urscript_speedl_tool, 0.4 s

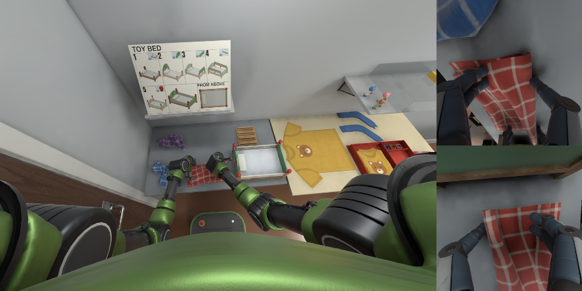R 34 984 365, 26 96 -4, 8 -6 -100, 69, tips 0 -43 146, 12 42 147, -12 42 147. L -164 985 339, 13 99 -6, 18 4 98, 69, tips 0 44 146, 12 -43 147, -12 -42 147. Base. Camera 1004, 0 88 47, 100 0 0

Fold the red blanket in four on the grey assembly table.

speedl(in_tool([0.002, -0.009, -0.004, 0.00, 0.00, 0.00]), a=5) # right
rq_move(141) # right
set_thumb([0.000, 0.011, 0.001]) # right
set_index([0.000, -0.019, 0.000]) # right
set_middle([0.000, -0.019, 0.000]) # right
speedl(in_tool([0.005, 0.008, -0.001, 0.00, 0.00, 0.00]), a=5) # left
rq_move(139) # left
set_thumb([0.000, -0.017, 0.000]) # left
set_index([0.000, 0.018, 0.000]) # left
set_middle([0.000, 0.019, 0.000]) # left
set_base([0.000, 0.000, 0.000])
